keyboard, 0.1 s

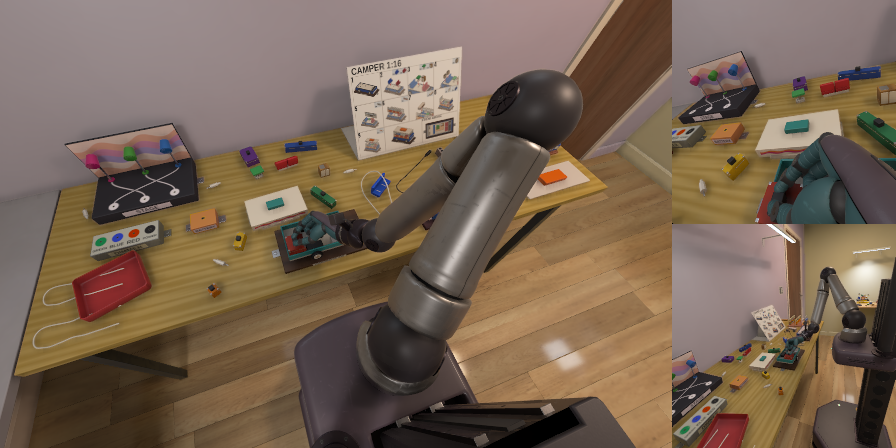R -104 647 381, -78 58 -24, -28 3 96, 0, tips 16 36 124, 17 58 126, 6 45 63, -10 43 55, -22 42 51. Base. Camera 733, 0 83 55, 100 0 0

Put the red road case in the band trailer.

> f2 x1
